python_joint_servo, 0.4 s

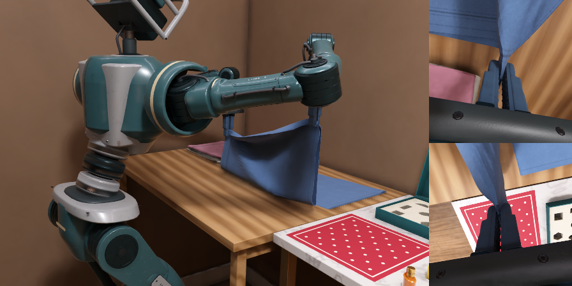R joints 114 67 -95 106 -76 104 -43, 412 -335 1024, 0 1 -100, 99 -13 0, 4. L joints 79 25 -70 92 80 -105 -34, 479 89 914, -1 -1 -100, -99 13 0, 6. Torso joints 324. Base. Camera -552 -1023 1227, 64 74 -23, 76 -65 2
right.servo_j([1.998, 1.174, -1.663, 1.844, -1.320, 1.811, -0.748])
right.gripper.move(0.004)
left.servo_j([1.370, 0.436, -1.228, 1.605, 1.402, -1.824, -0.587])
left.gripper.move(0.006)
torso.move(0.324)
base.move(0.000, 0.000, 0.000)

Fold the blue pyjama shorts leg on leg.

right.servo_j([2.000, 1.196, -1.661, 1.858, -1.322, 1.817, -0.743])
right.gripper.move(0.000)
left.servo_j([1.369, 0.428, -1.228, 1.614, 1.401, -1.824, -0.574])
left.gripper.move(0.007)
base.move(0.005, 0.003, 0.005)
